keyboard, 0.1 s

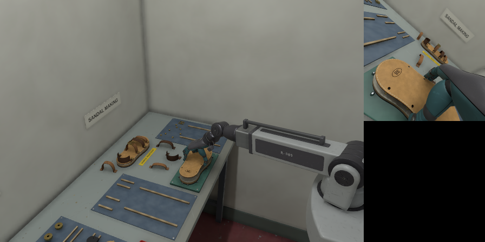R 60 898 1133, 0 100 0, -92 0 40, 90, tips 16 -4 122, 23 100 120, 6 101 122, -8 28 64, -17 31 56. Base. Camera 1758, 0 51 86, 100 0 0

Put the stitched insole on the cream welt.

> d1 f2 s1 x15
